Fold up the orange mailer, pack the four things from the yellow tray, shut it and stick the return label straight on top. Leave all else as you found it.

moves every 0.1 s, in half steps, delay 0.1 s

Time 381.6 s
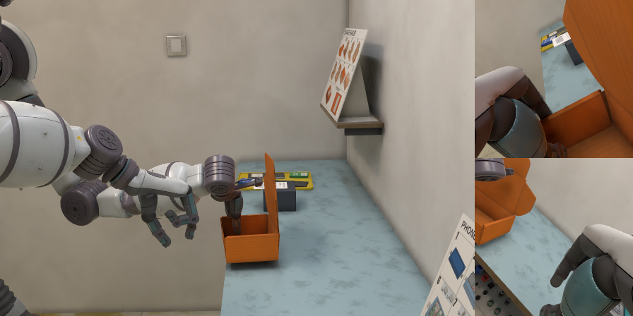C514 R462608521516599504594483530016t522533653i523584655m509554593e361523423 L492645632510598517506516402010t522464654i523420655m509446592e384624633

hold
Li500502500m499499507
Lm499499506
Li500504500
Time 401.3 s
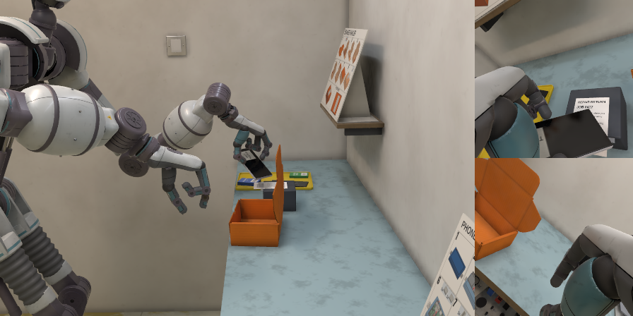C514 R466608572516599502597484520016t522533653i523584655m509554593e354524486 L506616706500600501413501451036t523481642i523403643m509445579e400619748

L485500392497552499500e505502487
L485500389497554499500e508500487
L485502389498552501500
L489500391499544498500
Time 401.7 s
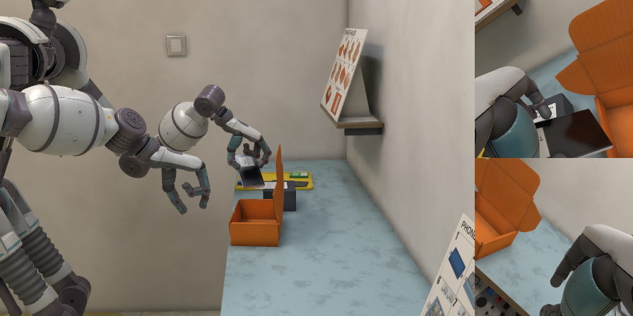C514 R466608572516599502597484520016t522533653i523584655m509554593e355524486 L503616684500600501401500486036t523481642i523403643m509445579e402619745

L494506391497536499500
L498510390498526501500
L502512390498516501500e536488461
L504524396497510499500e538482474
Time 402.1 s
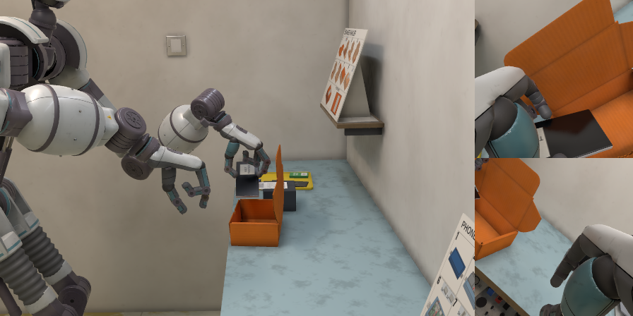C514 R466608572516599502597484520016t522533653i523584655m509554593e355524486 L501617661500600501400500509036t523481642i523403643m509445579e406619737

L506540406497508499500e534478489
L508568437497506499500e517488503
L512588468e495502511
L509594492
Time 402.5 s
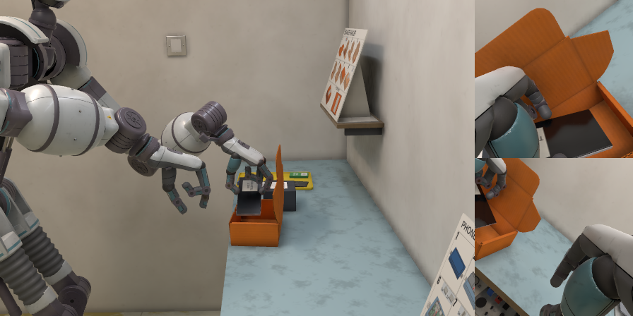C514 R466608572516599502597484520016t522533653i523584655m509554593e354524486 L503628645500600501401500514036t523480642i523403643m509445579e413615733

L506574498
L504556502
L501542502
L501524502
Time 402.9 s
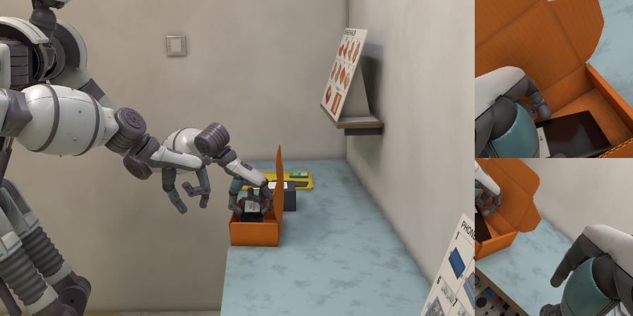C514 R466608572516599502597484520016t522533653i523584655m509554593e354524486 L504642644500600500401500514036t523480642i523403643m509445579e409618734

L500508500
hold
hold
hold
L500500500500500500500
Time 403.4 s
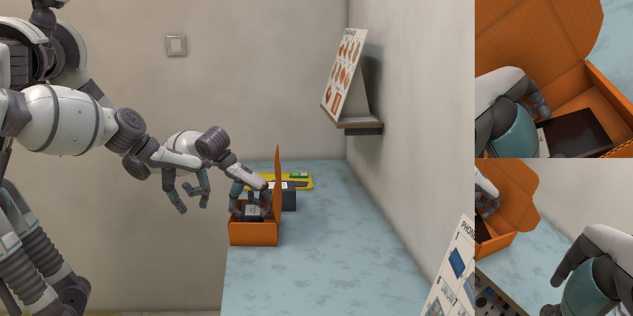C514 R466608572516599502597484520016t522533653i523584655m509554593e354524486 L504644644500600500401500514036t523480642i523403643m509445579e408619734

hold
hold
hold
L500498500500500500500
hold
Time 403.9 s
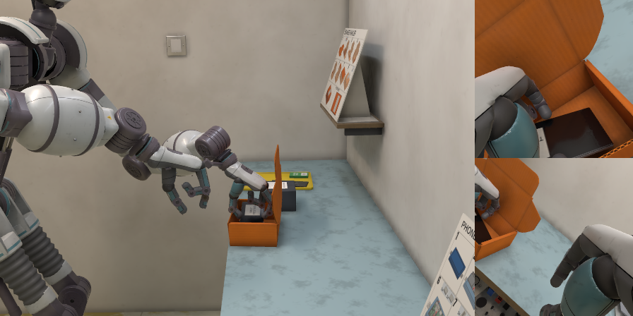C514 R466608572516599502597484520016t522533653i523584655m509554593e354524486 L504644644499600500401499514036t523480642i523403643m509445579e408619734

hold
L500500500
L500500500t500492499i501509498
Lt500498500i500503500
L498490501t500500501i500500501
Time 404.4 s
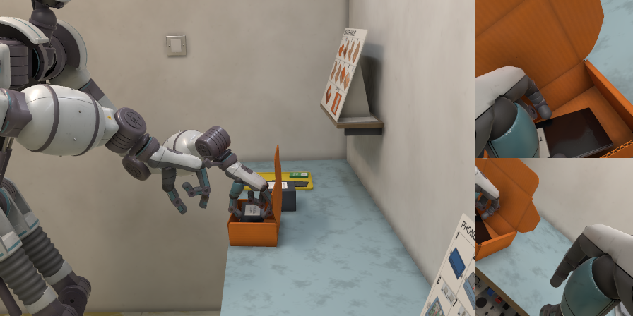C514 R466608572516599502597484520016t522533653i523584655m509554593e354524486 L504644644499600500401499514037t523481642i523403643m509445579e408619734

L496454505501500497500t500500501i500499501
L493418514m500500501
L493412543502498499500t500501500m500501507
L492426573501494502500m500502509e508482548
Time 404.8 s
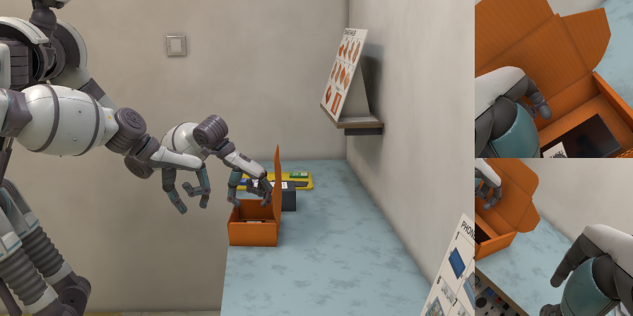C514 R466608572516599502597483520016t522533653i523584655m509554593e354524486 L503633646501600500401501514037t523481643i523402644m509445579e409618735

L492440592499492503500m500501509e498482562
L494446601499490503500m500500507e493484565
L496456604501486502500e488486561
L500466607501480502500m500499503e484488554
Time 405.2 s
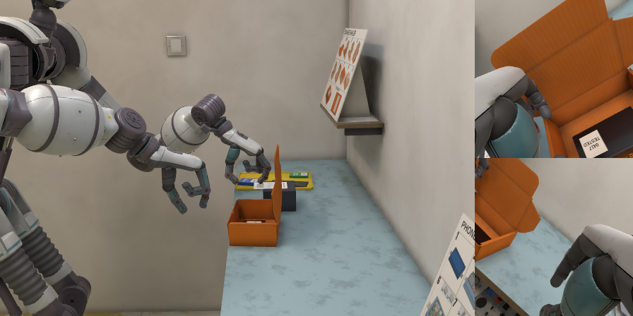C514 R466608572516599502597484520016t522533653i523584655m509554593e354524486 L501620665500600500400500508037t523481642i523402644m509446591e409614746

L505478610501468502500e483492546
L510490614501460502500e480496538
L511500613501454502500e481500530
L516500612501452502500e485496525
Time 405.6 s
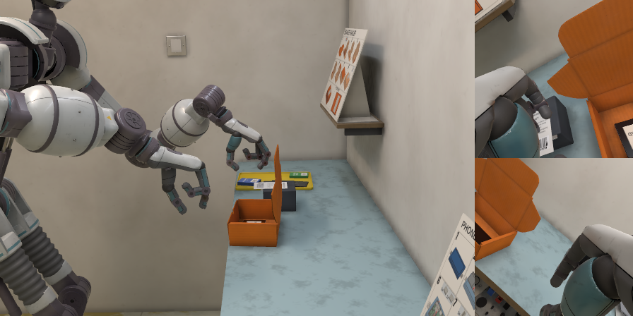C514 R466608572516599502597484520016t522533653i523584655m509554593e354524486 L503616687500600500401500485037t523481642i523402644m509445593e405613756

L519506613501452502500
L525512611503452501500
L535524605503454501500
L546532597503458501500
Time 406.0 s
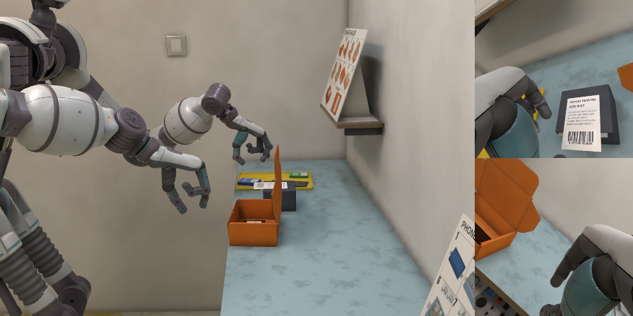C514 R466608572516599502597484520016t522533653i523584655m509554593e354524486 L507617710500600499412500453037t523481642i523402644m509445593e402613761

L555542591503460501500e512492499
L558546586503462501500e517490496
L558548586503462501500e520490491
L558548586502462499500e523492487
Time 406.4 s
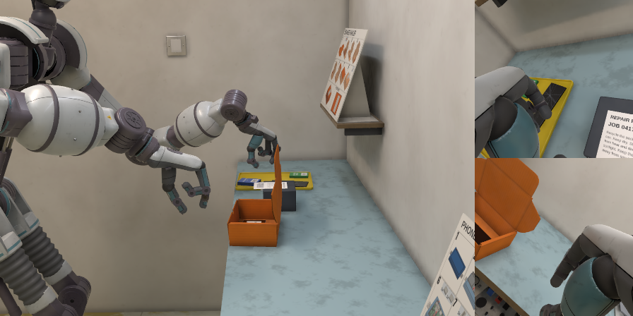C514 R466608572516599502597484520016t522533653i523584655m509554593e354524486 L518625728499600500428499430037t523481642i523402644m509445593e404611760

L560548585502462499500e529488485
L560548585502462499500
L560546585503462498500
L560550585503464498500
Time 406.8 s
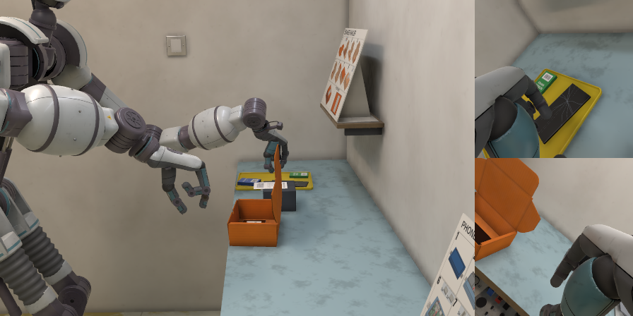C514 R466608572516599502597484520016t522533653i523584655m509554593e354524486 L531635746499600499450499414037t523481642i523402644m509445593e410609757

L560548585502464499500
L553544578502466499500
L533528548503478498500
hold
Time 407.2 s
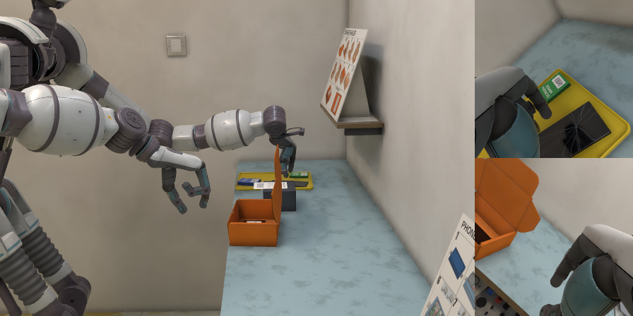C514 R466608572516599502597484520016t522533653i523584655m509554593e354524486 L542644762498600499472499404037t523481642i523402644m509445593e420603751

hold
hold
L497526507501500497500
L495550511e483512507
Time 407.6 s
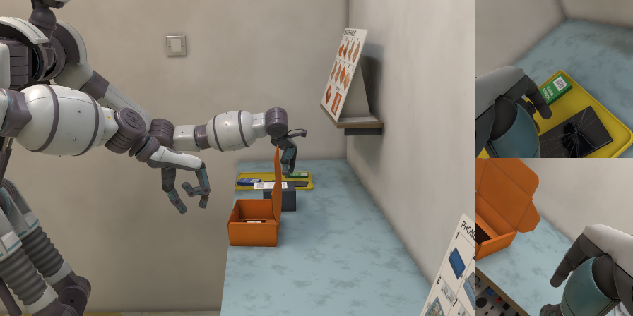C514 R466608572516599502597484520016t522533653i523584655m509554593e354524486 L542644762500600501473500404037t523481642i523402644m509445593e421602751

L494552509501502497500
L499528503
hold
L499504498
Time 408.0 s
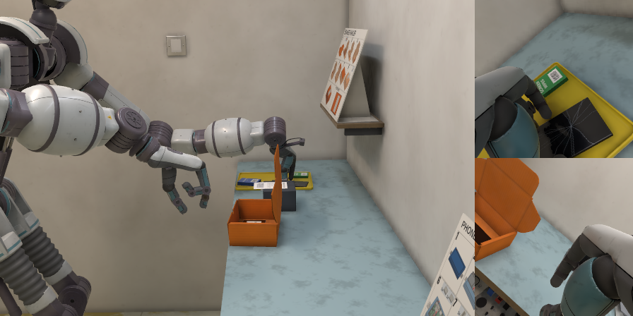C514 R466608572516599502597484520016t522533653i523584655m509554593e354524486 L542653764501600501472501404037t523481642i523402644m509445593e419604751

hold
hold
hold
L500502500
L500506500
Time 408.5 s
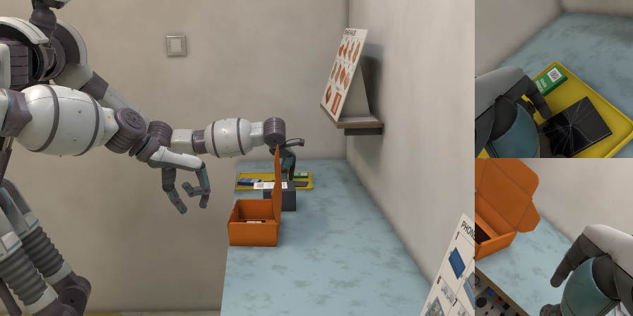C514 R466608572516599502597484520016t522533653i523584655m509554593e354524486 L542653764501600501472501404037t523482642i523402644m509445593e419605751

L500508500
L500508500i499500500
hold
Lt500501500
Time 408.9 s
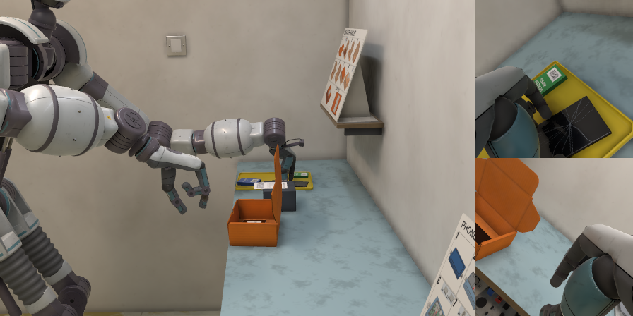C514 R466608572516599502597484520016t522533653i523584655m509554593e354524486 L542653764501600500472501404037t522481642i522402644m509445593e419605751

hold
Lt500501501i500501501
L500508500t500499500i500502500
Lt501495499i501505499m500500498
L500510500m500501496
hold
Lm500500496
L500506500m500500497
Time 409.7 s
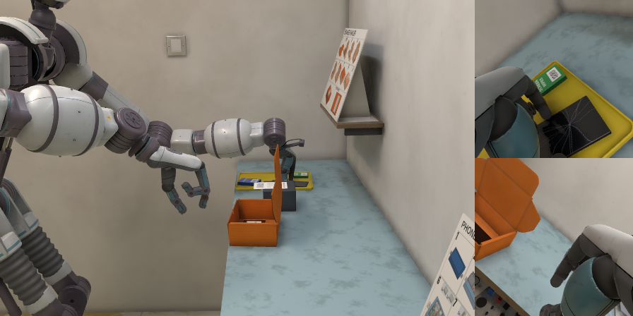C514 R465608572516599502597483520016t522533653i523584655m509554593e354524486 L542653764502600501472501404035t523480641i523403643m509446589e419605751

hold
L500504500t500496500m500500498
L500502500
hold
L500502500
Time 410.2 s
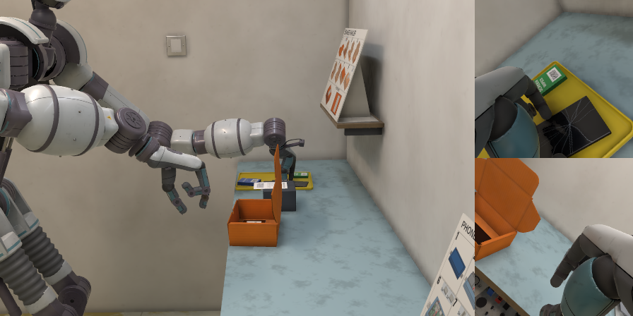C514 R466608572516599502597484520016t522533653i523584655m509554593e354524486 L542653764501600501472501404035t522480641i523403643m509446585e419605751

L500502500
Lt500496499i500505499m500500499
Lm500499498
Lt501495499i501506499m500499497
Lt501494499i501507499m500500497
Lm500500497
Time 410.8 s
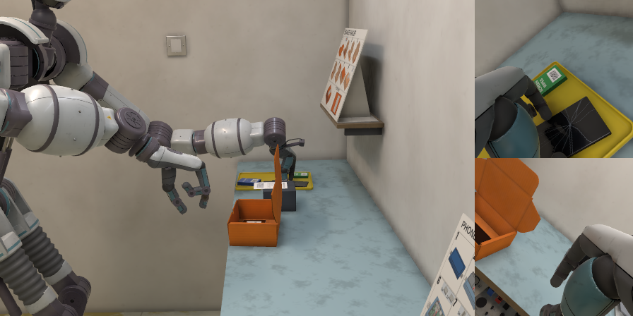C514 R466608572516599502597484520016t522533653i523584655m509554593e354524486 L542653764501600501472501404034t523479641i523404643m509445583e419605751

Lm500499497
hold
L500500500
L500490500
L500474500
